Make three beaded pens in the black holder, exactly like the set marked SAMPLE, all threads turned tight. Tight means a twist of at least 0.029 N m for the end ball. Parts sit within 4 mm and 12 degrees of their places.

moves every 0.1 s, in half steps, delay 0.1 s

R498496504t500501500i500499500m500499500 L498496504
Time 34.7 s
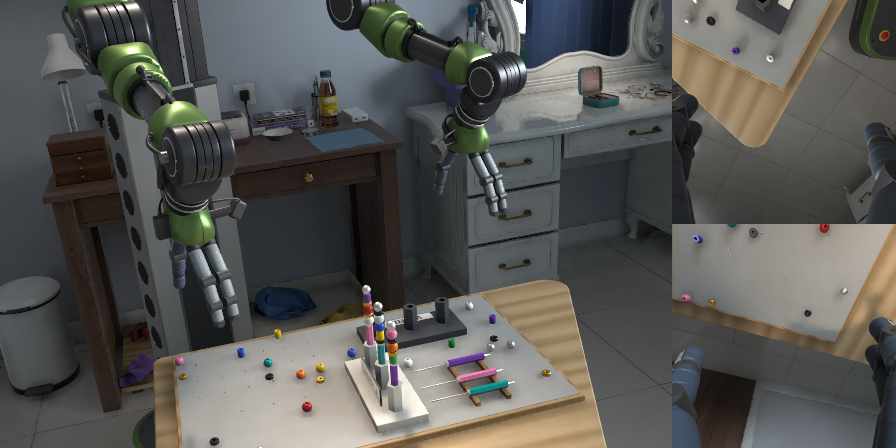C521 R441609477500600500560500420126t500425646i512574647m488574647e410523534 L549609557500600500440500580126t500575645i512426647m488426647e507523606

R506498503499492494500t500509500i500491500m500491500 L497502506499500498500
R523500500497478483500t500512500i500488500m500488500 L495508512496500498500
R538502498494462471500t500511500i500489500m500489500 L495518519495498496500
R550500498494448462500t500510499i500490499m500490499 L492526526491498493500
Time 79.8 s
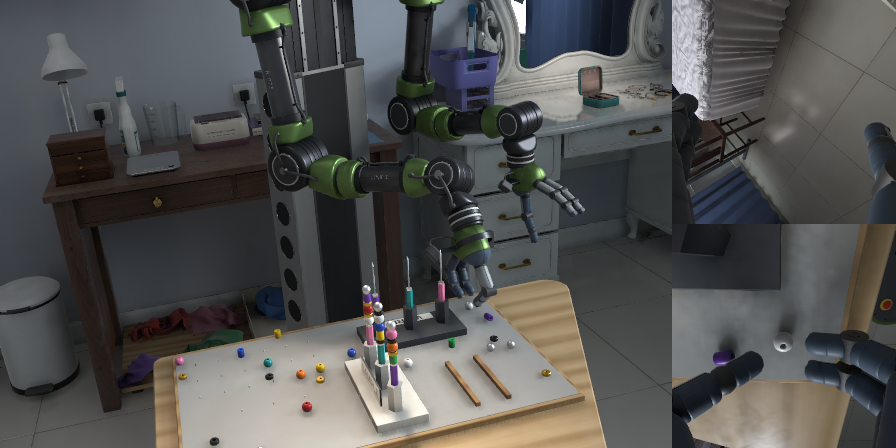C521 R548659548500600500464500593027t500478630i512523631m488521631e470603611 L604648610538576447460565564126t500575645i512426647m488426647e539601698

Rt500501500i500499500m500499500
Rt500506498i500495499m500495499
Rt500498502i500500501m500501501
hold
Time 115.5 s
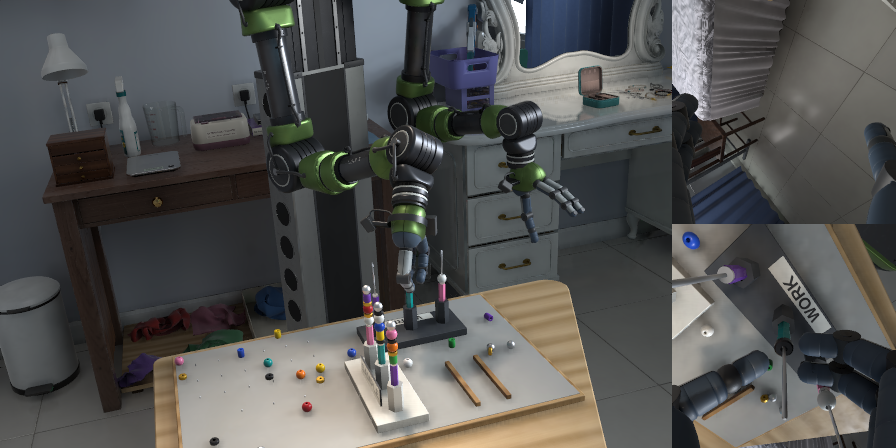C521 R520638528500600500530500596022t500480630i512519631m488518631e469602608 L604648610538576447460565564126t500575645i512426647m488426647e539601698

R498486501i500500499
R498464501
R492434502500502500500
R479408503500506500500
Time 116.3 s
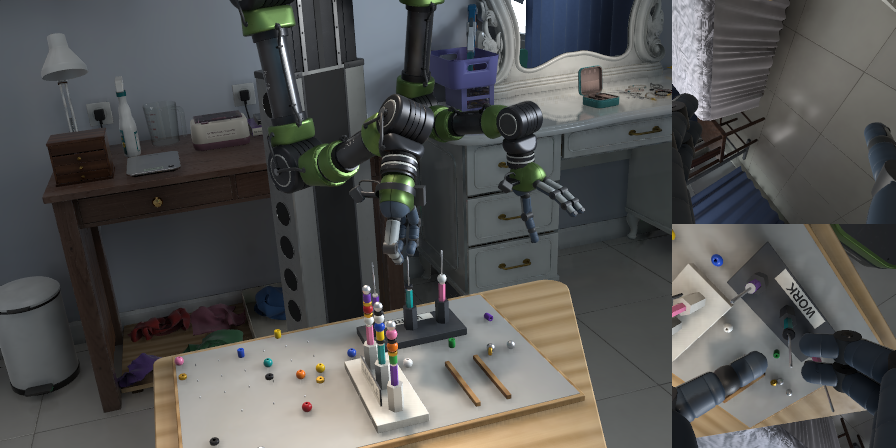C521 R512622529500600500537500593023t500479629i512519630m488519631e468602607 L604648610538576447460565564126t500575645i512426647m488426647e539601698

R365528512500538500500
R370552512500536500500
R374570512501536502500
R380580513501536502500
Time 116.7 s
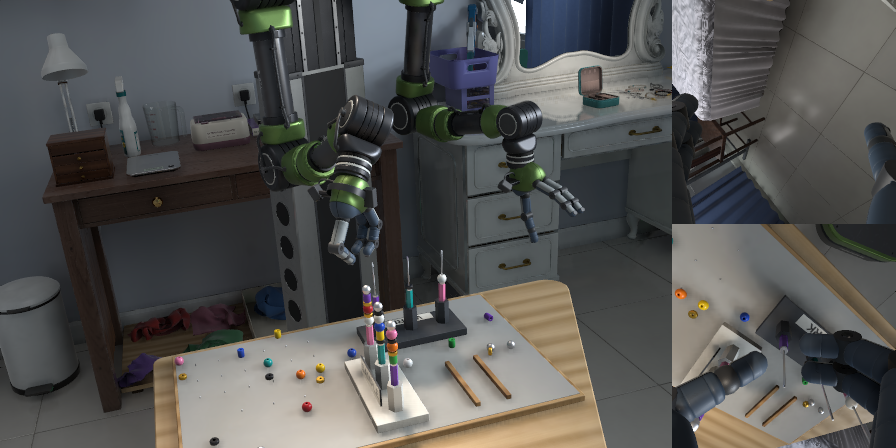C521 R492626531501600500554500584023t500479629i512519630m488519631e461603616 L604648610538576447460565564126t500575645i512426647m488426647e539601698

R382584512501536502500
R384586513498534501500
R387588513498530501500
R393588512498528501500
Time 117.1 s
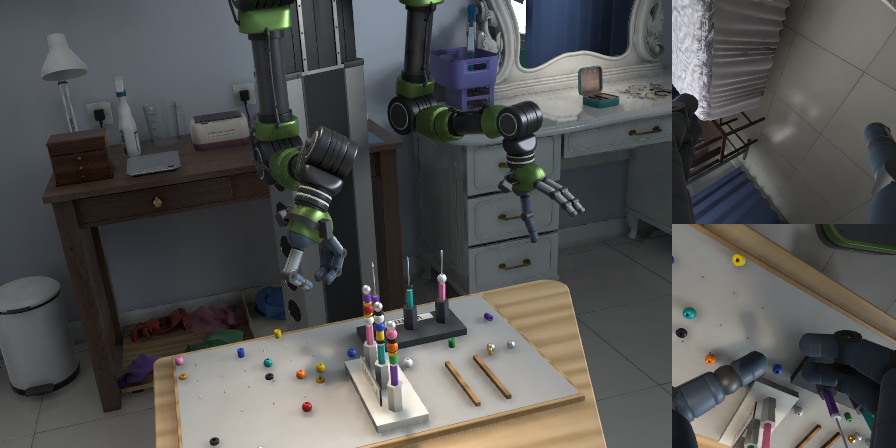C521 R474639532501600500569499572023t500479629i512519630m488519631e459603625 L604648610538576447460565564126t500575645i512426647m488426647e539601698

R411584511498524501500
R437574507498520501500
R462556506
hold
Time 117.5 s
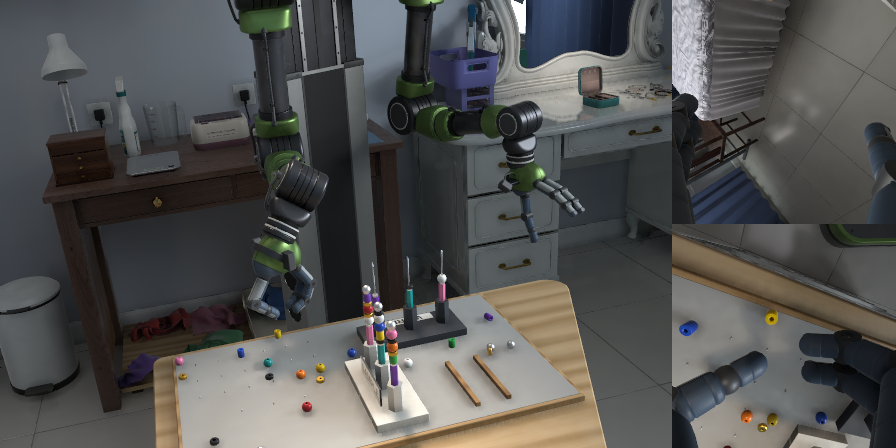C521 R461652534501600500578499563023t500479629i512519630m488519631e459602630 L604648610538576447460565564126t500575645i512426647m488426647e539601698

R492514502
R497504502501502502500
hold
hold
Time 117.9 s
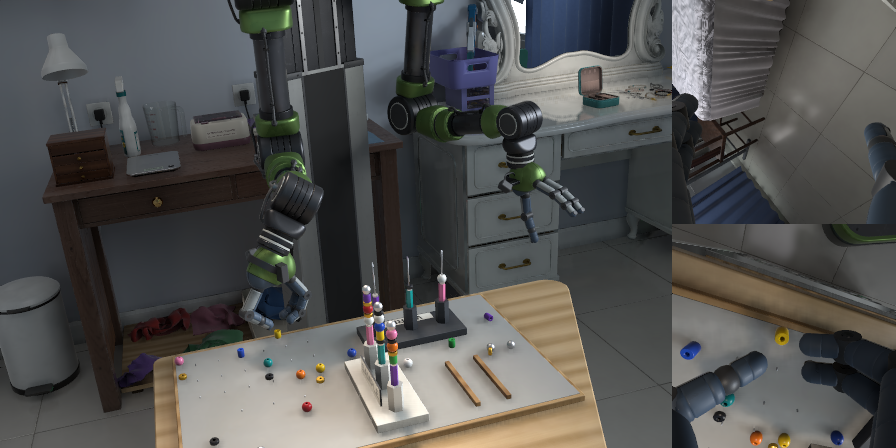C521 R459655534500600500579500561023t500479629i512519630m488519631e459602630 L604648610538576447460565564126t500575645i512426647m488426647e539601698

R500500500500500500500
R500508500
R499526498
R497536499
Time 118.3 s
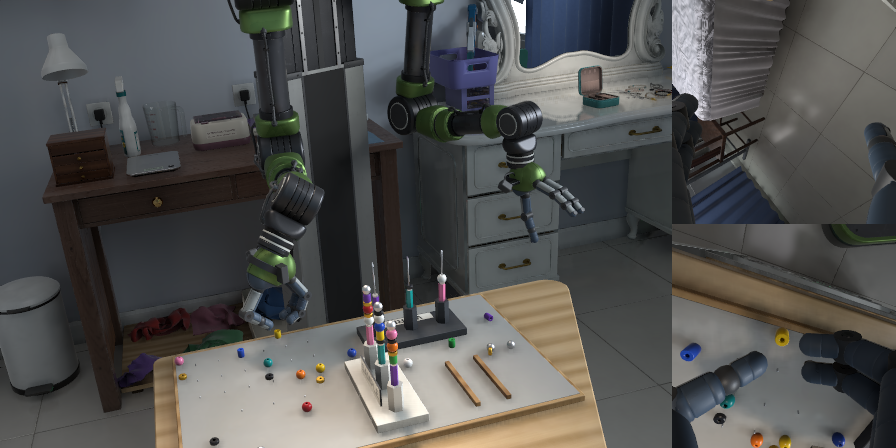C521 R459656534500600500579500561023t500479629i512519630m488519631e459602629 L604648610538576447460565564126t500575645i512426647m488426647e539601698

R497538499
R498528501
hold
hold
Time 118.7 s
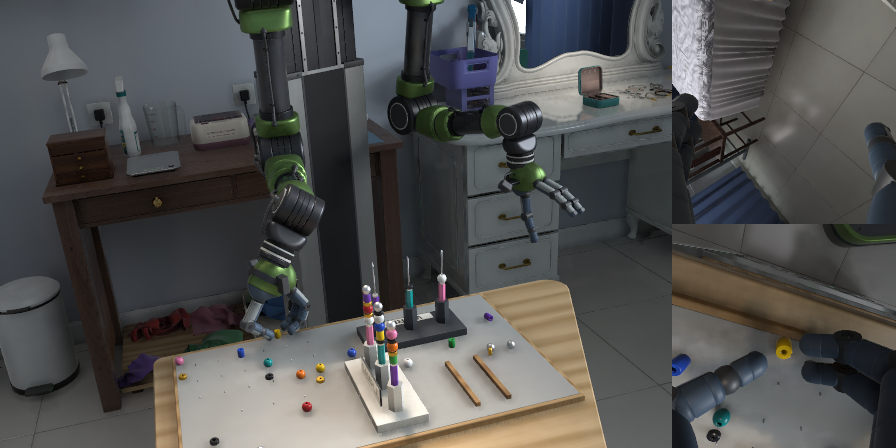C521 R459661533500600500579500561023t500479629i512519630m488519631e459602629 L604648610538576447460565564126t500575645i512426647m488426647e539601698

hold
hold
Rt500504500i500496500m500496500
Rt500505500i500495500m500495500
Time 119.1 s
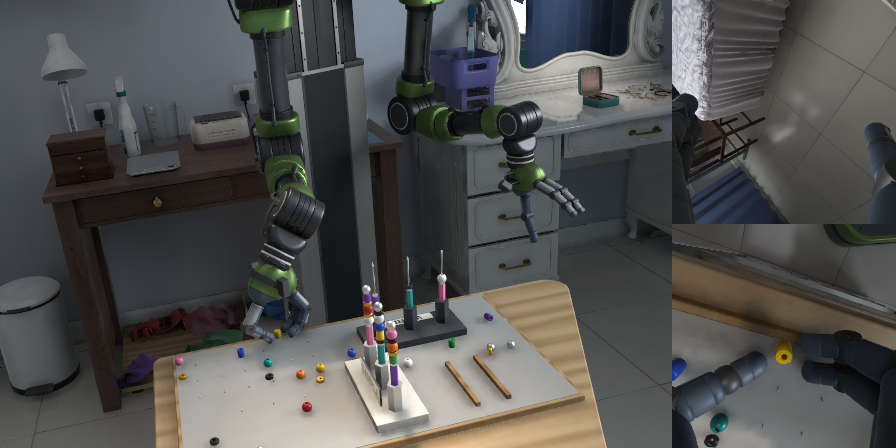C521 R459662534500600500579500561023t500479629i512519630m488519631e459602629 L604648610538576447460565564126t500575645i512426647m488426647e539601698

R498500501m500495500
Rt500505500i500495500m500495500
Rt500505500i500495500m500495500
Ri500495500m500495500
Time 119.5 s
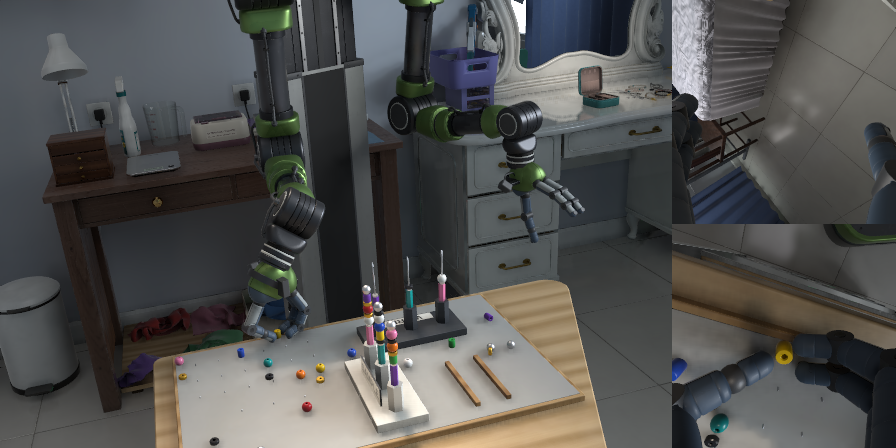C521 R459662533500600500579500561011t500485629i512513630m488513631e459602629 L604648610538576447460565564126t500575645i512426647m488426647e539601698

Rt500505500i500495500m500495500
R501500502t500499500i500501500m500495500
Rt500499500i500501500m500495500
Rt500501499i500498499m500500499
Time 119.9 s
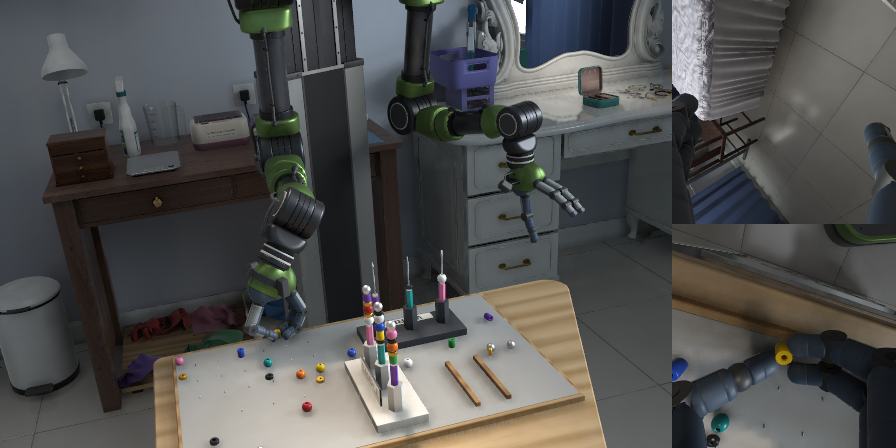C521 R459662534500600500579500561005t500488629i512512631m488508631e459602629 L604648610538576447460565564126t500575645i512426647m488426647e539601698

Rt500504499i500496499m500500499
Rt500505498i500495498m500499499
R500496500m500499499
R503480501500498500500
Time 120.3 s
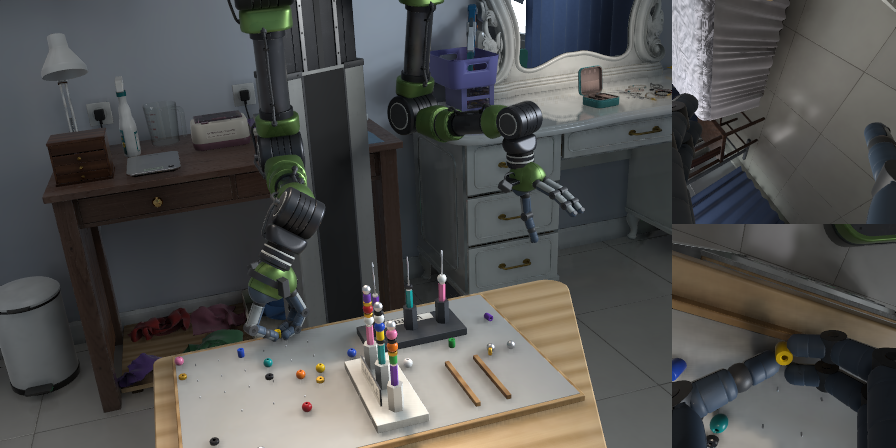C521 R459662534500600500579500561002t500489629i512511631m488506630e459602629 L604648610538576447460565564126t500575645i512426647m488426647e539601698

R510460501500496500500i500495498
R534436499498490501500
R561416497500484500500
R586404493500476500500
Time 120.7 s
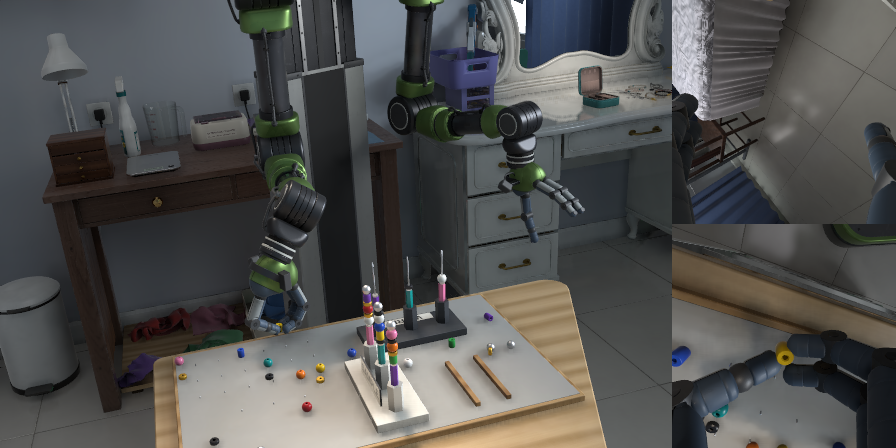C521 R462656533500600500577500563002t500489629i512511631m488506629e459602629 L604648610538576447460565564126t500575645i512426647m488426647e539601698

R603398493500470500500
R612398492500464500500
R616396492502462499500
R618396491501460497500
